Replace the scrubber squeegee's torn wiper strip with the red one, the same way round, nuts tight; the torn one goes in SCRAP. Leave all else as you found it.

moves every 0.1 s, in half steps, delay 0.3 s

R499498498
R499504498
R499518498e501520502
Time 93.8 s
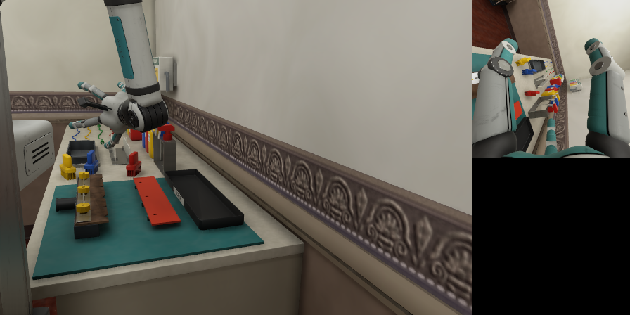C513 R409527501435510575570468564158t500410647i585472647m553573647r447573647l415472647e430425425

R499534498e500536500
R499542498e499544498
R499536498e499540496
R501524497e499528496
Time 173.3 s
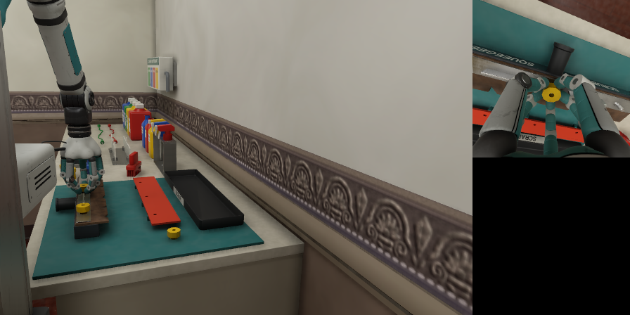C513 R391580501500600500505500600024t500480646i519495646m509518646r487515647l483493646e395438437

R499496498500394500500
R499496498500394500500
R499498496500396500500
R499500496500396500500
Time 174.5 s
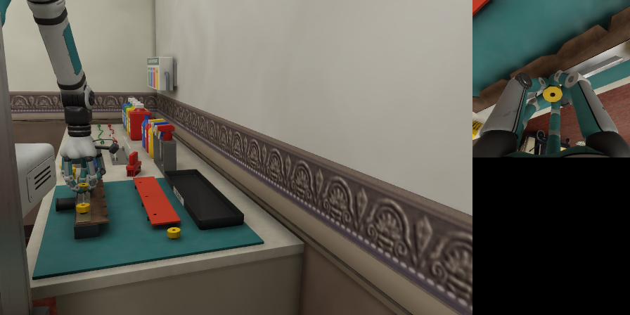C513 R391580501500600500424500435024t500481646i516485646m519510645r496519645l483502645e395437437

R501496497500428500500i471525474m474477476r516466473l537499474
R499492498500470500500i472522475m479476477r520468472l538503472
Ri473519477m484474478r523469472l539507472
R496494500i474516479m488472479r525470472l539510471
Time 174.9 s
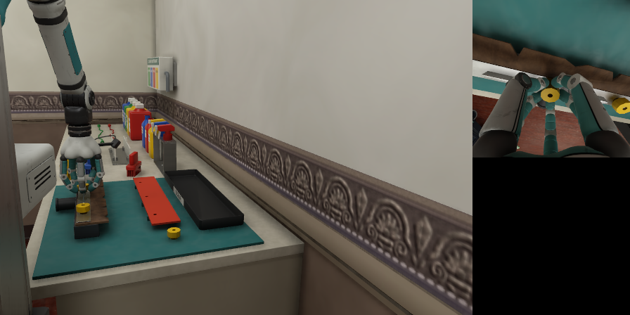C513 R392580501500600500481500402024t500480646i516494645m507516645r484515648l479492648e395437437

Rr526470471l539511470
hold
R495494498
R495476498i474515479m488472479r526470471l538512470
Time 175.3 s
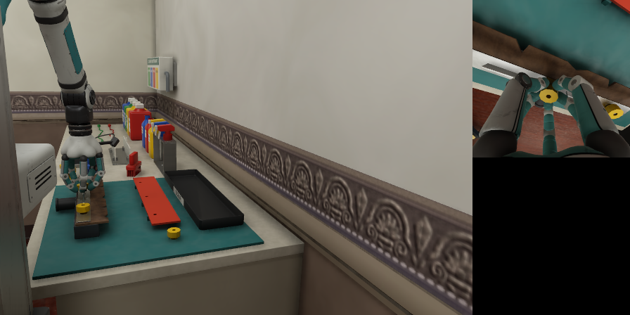C513 R392579501500600500484500401024t500480646i515496645m505517645r483515648l479491648e395437437

R499454496503506501500
R514452482509532501500
R536468465518564502500t499524485i475514480m489471479l539512470
R549482455523584504500
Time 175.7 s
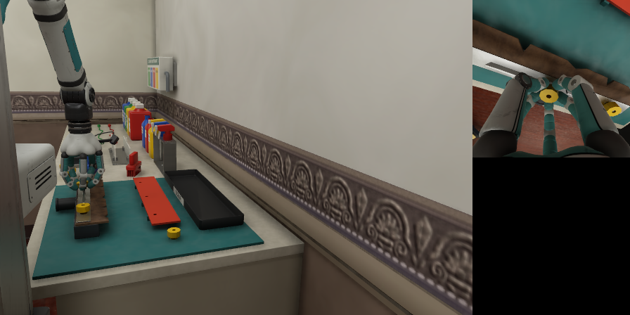C513 R391576501500600500484500401024t500480646i515495645m506517645r483515648l479492648e395436436

R553486454524592508500t499524485m489471479r526470470
R552490452522592513500t499524485l539512469
R552490452519592516500t498524485
R555492453515594518500t498524485
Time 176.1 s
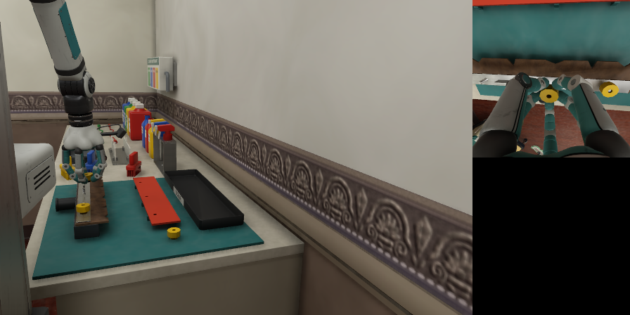C513 R400570493502599516433513427024t500480646i515494645m507516645r484516648l479493648e398426422

R555494453512594519500t498524485i474517479m486472478r523468470
R554496451508594520500t498523485l539510470
R555496453504594522500t498523485l539509470
R555498453502594521500t498523485i474518479
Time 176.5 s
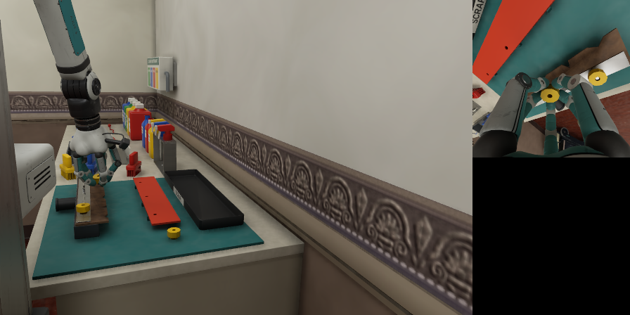C513 R411568483503596526401507488024t500480646i516493646m509516646r487517647l479495647e403422414

R555500453500594522500t498523485
R553504454499594520500t498523485r522467470
R555510455497594520500t498523485
R555518453495594521500t498523485i474519479
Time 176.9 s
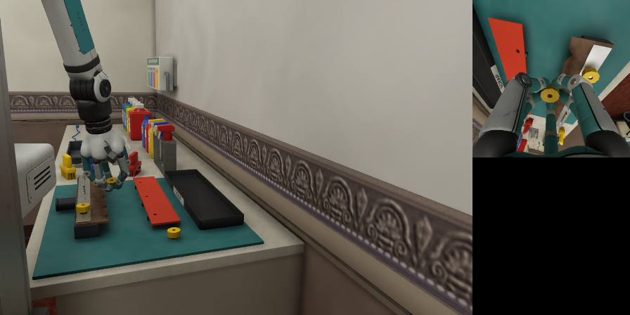C513 R423568474506597525416491554024t500480646i516493646m509516646r487517647l479495647e406420408

R555526453493594520500t497523485
R553534455488594520500t497523485i475519479l539509469
R554540457486594518500t497523485
R552544458484592515500t497523485
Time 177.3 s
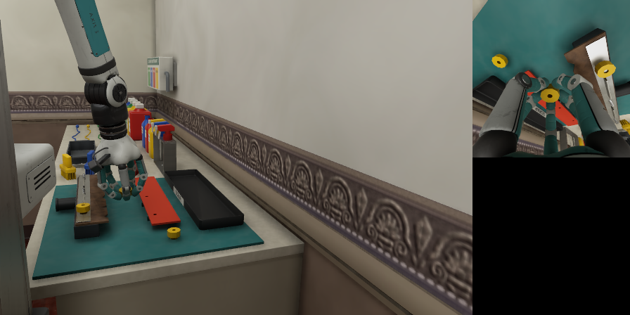C513 R434572464506598518472485595024t500480646i516493646m509516646r487517647l479495647e412420409

R550548457483588511500t497523485i475519480
R537552468486566508500t497523485r522467469
R521554483493538503500t497523485
R508546493498516501500t497523485i476520480
